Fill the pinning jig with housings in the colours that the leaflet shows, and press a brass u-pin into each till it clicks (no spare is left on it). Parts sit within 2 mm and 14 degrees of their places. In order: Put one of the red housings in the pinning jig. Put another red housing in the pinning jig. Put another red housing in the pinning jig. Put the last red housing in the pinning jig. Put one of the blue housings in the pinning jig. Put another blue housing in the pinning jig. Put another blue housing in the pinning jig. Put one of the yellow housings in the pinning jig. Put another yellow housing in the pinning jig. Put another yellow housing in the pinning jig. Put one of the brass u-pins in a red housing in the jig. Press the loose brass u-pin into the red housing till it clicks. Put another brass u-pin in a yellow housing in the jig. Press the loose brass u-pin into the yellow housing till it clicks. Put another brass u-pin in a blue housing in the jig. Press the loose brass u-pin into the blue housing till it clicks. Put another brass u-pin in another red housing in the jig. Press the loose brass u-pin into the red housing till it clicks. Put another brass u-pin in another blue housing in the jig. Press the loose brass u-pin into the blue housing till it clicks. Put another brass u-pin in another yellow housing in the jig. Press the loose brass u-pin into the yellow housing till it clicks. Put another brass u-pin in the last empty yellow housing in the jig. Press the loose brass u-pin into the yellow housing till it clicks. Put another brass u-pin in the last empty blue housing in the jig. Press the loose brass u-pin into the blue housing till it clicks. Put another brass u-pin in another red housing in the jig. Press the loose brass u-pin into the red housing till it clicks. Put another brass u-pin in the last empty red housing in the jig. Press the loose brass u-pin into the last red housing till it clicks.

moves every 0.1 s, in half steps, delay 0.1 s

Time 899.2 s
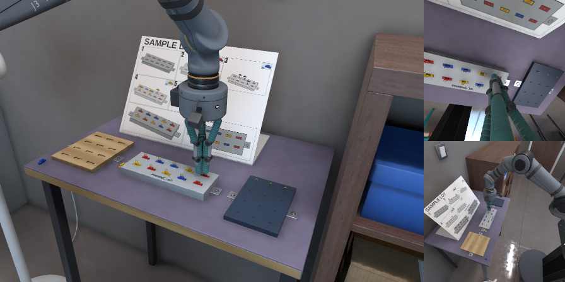C528 R499598408501600500582499557002e469489371

R498500499
R498490499
R501482498499500502520
R514482499500500500500
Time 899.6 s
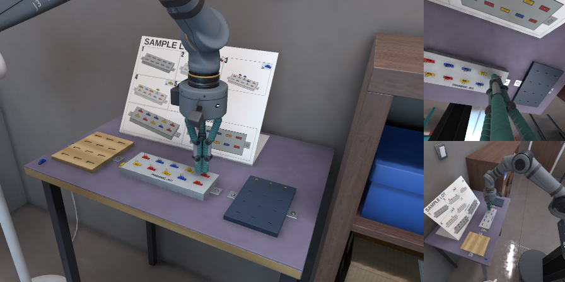C528 R498597408500600500582500557002e469488371

R534488497501500498500
R563496493503500497500
R587500492503500497500
R597502490504500498500
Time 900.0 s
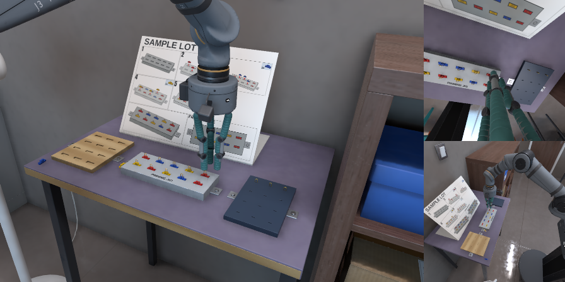C528 R506595408501600501582498557022e472489369

R594502490505500497500
R580500491504500495500
R558500496
R537504499503500497500
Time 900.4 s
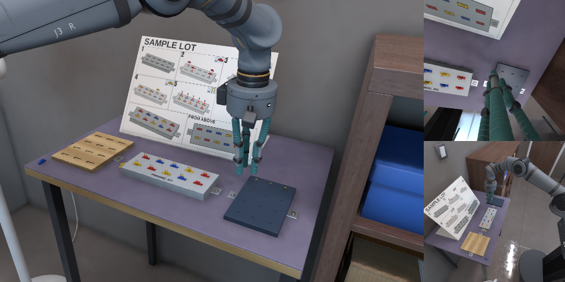C528 R525595405503600503582496557022e483501365

R518510500
R508512499
R504512501
R502508501
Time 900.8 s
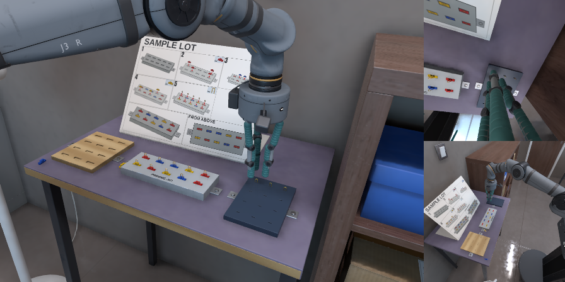C528 R530597405504600504582495557022e485507364

hold
R499500502
hold
hold
hold
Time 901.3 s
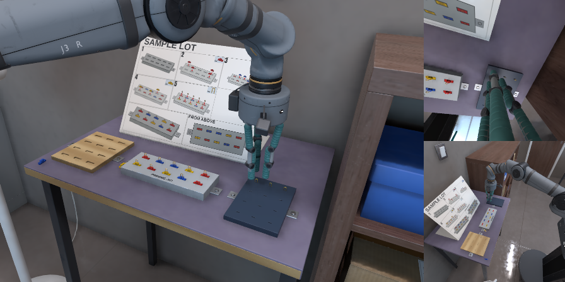C528 R531598405504600504582494557022e485508364

hold
R500508503500500500490
R500514503
R499516504
R502514504
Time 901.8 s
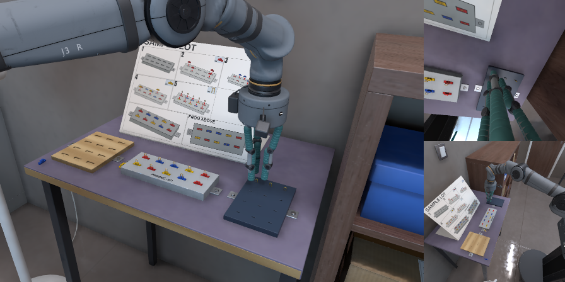C528 R530599406504600504582494557017e485509364

R500512503
R500508500
R500504500
R500504500
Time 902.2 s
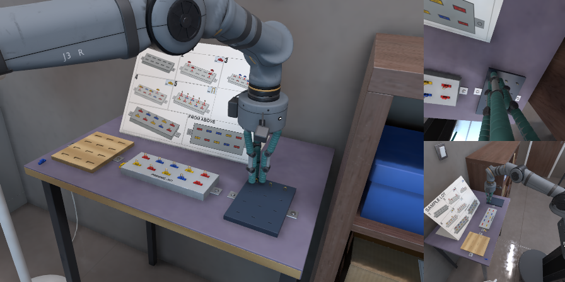C528 R530602406504600504582494557012e486512365

R502504501
R502504501
hold
R498502499
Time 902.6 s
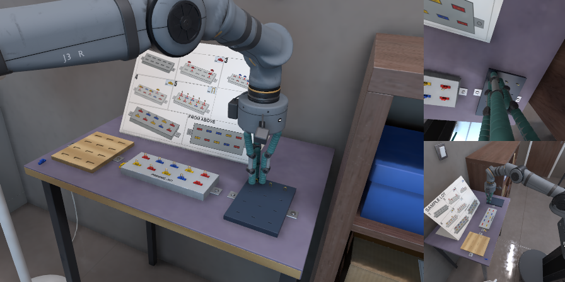C528 R531603406504600504582494557012e486512365

hold
hold
R500500500498500499488
hold
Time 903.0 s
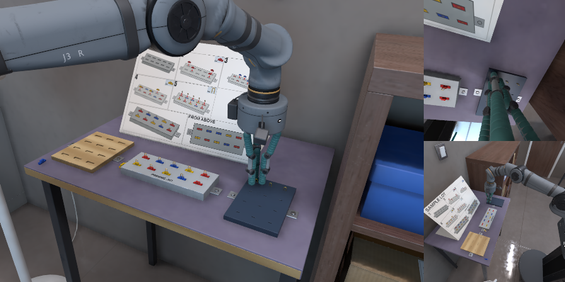C528 R530603406504600504582494557012e486512365

hold
hold
hold
hold
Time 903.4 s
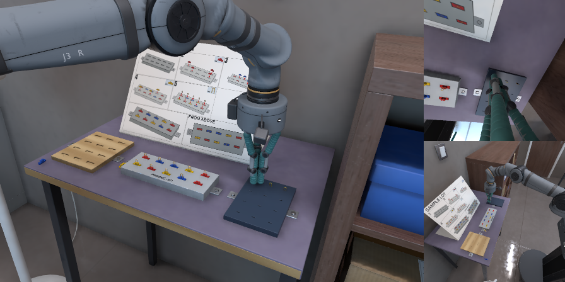C528 R531603406505600504582494557003e485512365

hold
hold
hold
hold
R500492500
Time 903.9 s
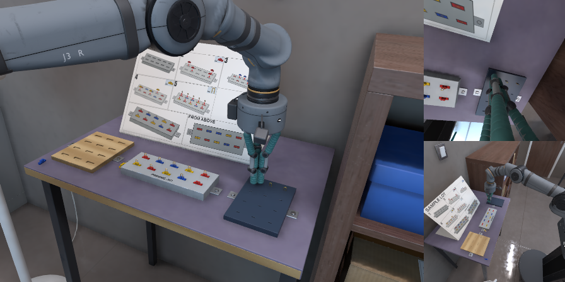C528 R531603406505600504582494557002e485512365

R499480502
R500468500
R498462499
R485468496
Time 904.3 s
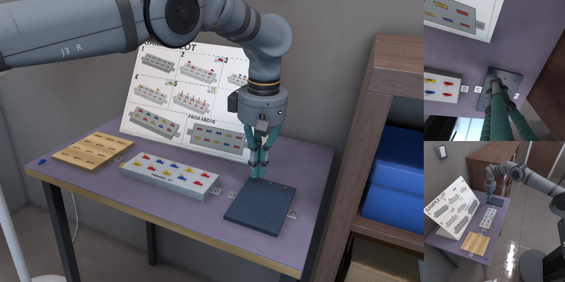C528 R530598406505600504582494557002e485509365

R468476494499500502500
R438486490497500503500
R412494487496500505500
R398498485496500505500
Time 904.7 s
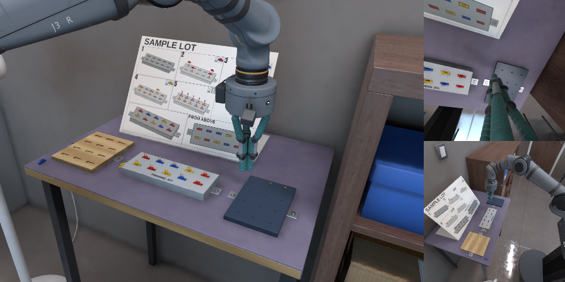C528 R521593405504600503582495557002e481497364

R399500484495500506500
R416502485495500506500
R439502488
R462502492
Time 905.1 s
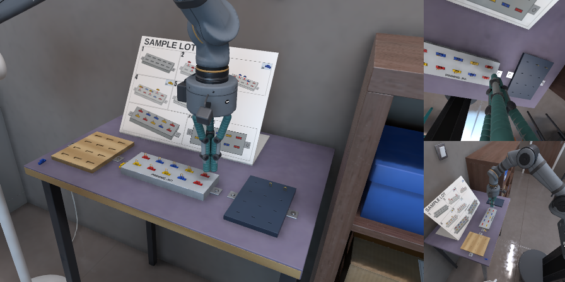C528 R502593402501600501582498557002e471483365

R483502496497500503500
R494500498
hold
R500500500
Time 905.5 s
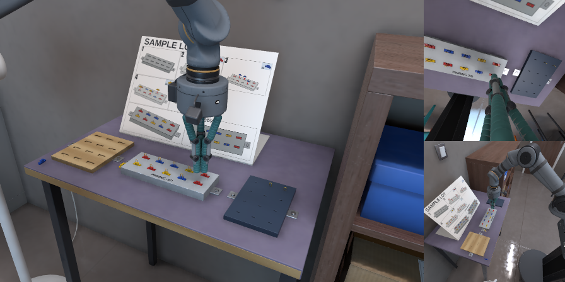C528 R498593401500600500582500557002e469481366

hold
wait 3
R498506496
R495514493
R495516493
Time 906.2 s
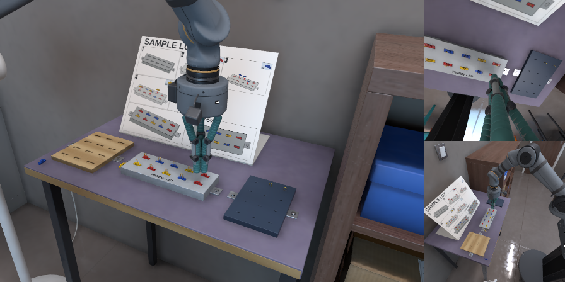C528 R498594401500600500582500557002e469482366

R498514496
R500510497
R500508500
R500508500
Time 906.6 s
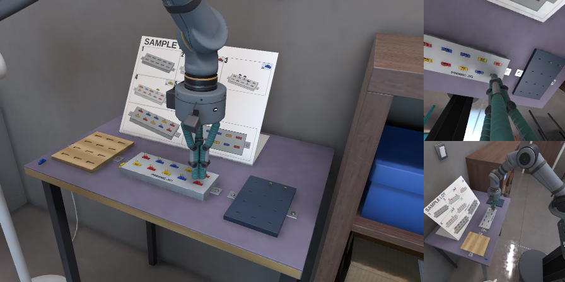C528 R497597400500600500582500557002e469483366

R500506500
R500504500
R498504499
R500506500
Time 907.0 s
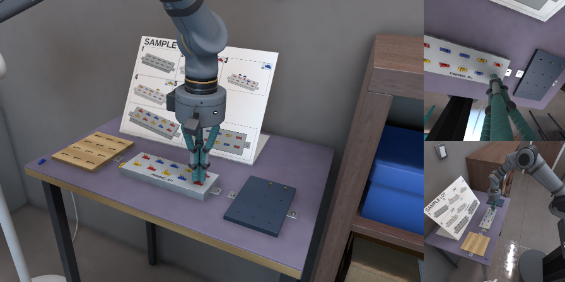C528 R497598400500600500582500557002e470483367

hold
R500502500
hold
hold
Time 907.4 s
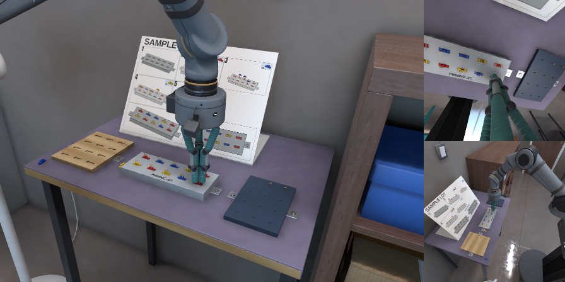C528 R497599400500600500582500557002e470484367

hold
R500500500500500500510
R500500500500500500507
hold
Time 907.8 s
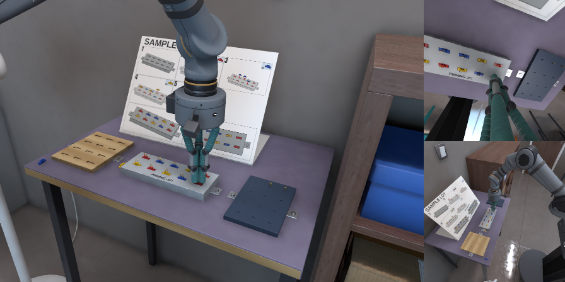C528 R497599400500600500582500557005e470484367

hold
hold
hold
R500492500
R500486500
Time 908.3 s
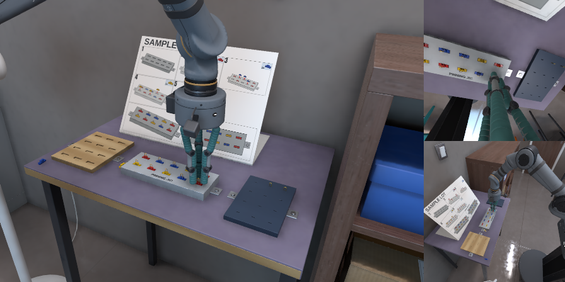C528 R497599400500600500582500557013e470484367

R497486500
R493492502500500500487
R492498504
R491500505
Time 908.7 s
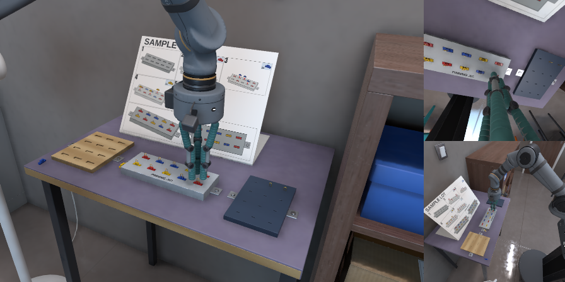C528 R496596400500600500582500557011e469482366

R495504503
R499506502
R500508500
R500510500
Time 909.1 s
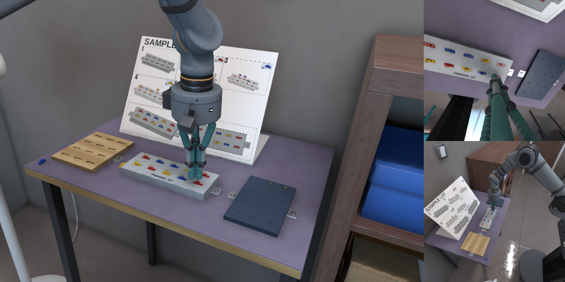C528 R495597400500600500582500557002e468482367

R497512500
R496514499
R496518499
R496520499
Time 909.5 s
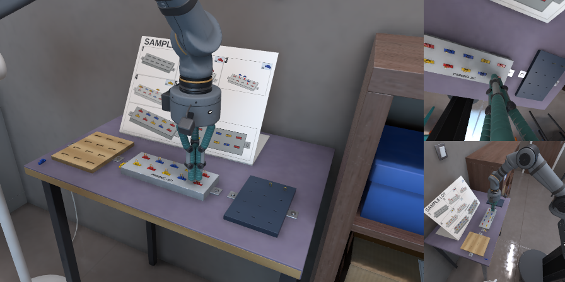C528 R495598400501600501582499557002e468483367

hold
hold
hold
hold
R498508499
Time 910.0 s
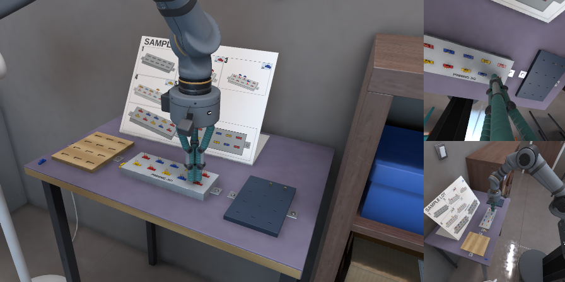C528 R495598400501600501582499557002e468483368

R498498499
R498480499
R498460499
R498446499
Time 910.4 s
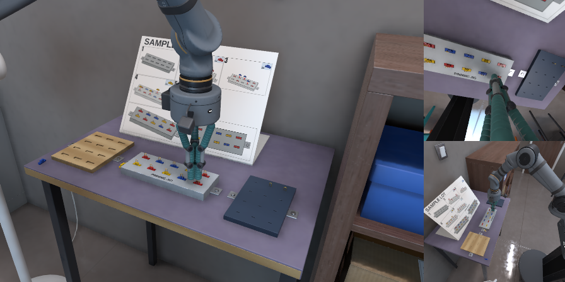C528 R495597400500600500582500557002e468482367

R498442499
R500442500
R500444500499500502540
R502452504500500500540
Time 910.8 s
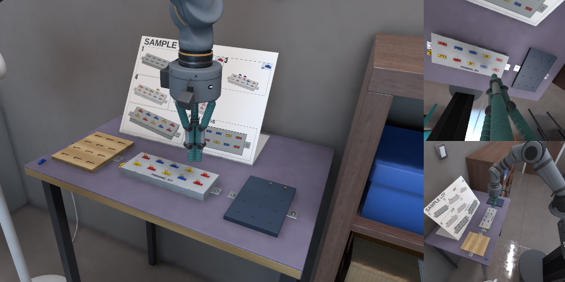C528 R495583400500600500582500557002e464474362

R507462511500500500540
R517478530499500502540
R526490547499500502533
R527500551
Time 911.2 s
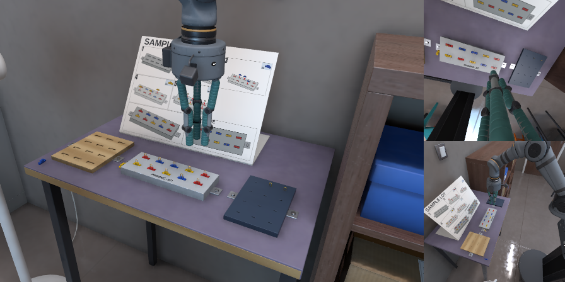C528 R496575403500600500582500557025e464474362

R525502545
R518500528
R510500516501500498500
hold
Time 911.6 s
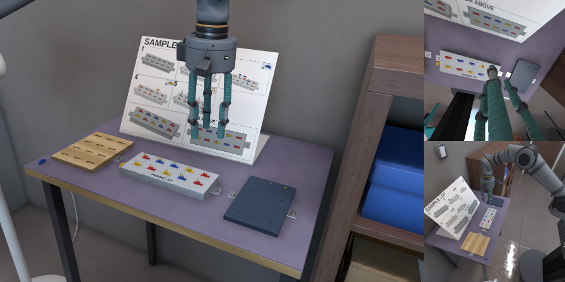C528 R501575412499600500582501557050e467483368

hold
hold
R493500499500502500495
R479500501500504500500
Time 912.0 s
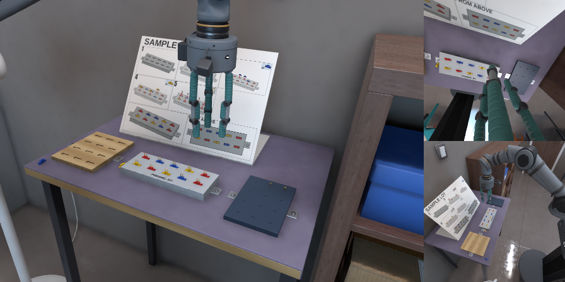C528 R502575413500600500582500557050e467484369

R448500503500508500500
R418500502498514499500
R391498503497520500500
R379498501497524500500
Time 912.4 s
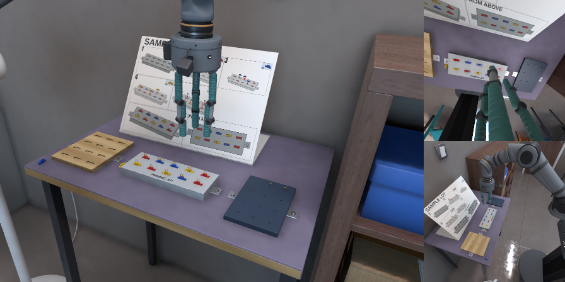C528 R491575414500600500586500551045e461478369

R375500503497524500500
R378504503496522502500e422470513
R387516502496522502500
R402530502496520502500
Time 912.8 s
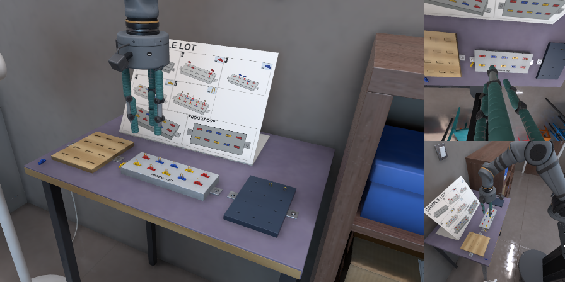C528 R465575414500600498593501536045e444469370

R430546499499514502500
R454558498499508502500
R476562501499504502500
R489560501
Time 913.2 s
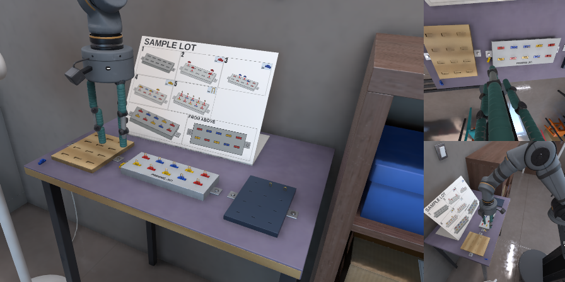C528 R448587414499600496597501525045e435472378

R497548500
R501532498
R501514498
hold
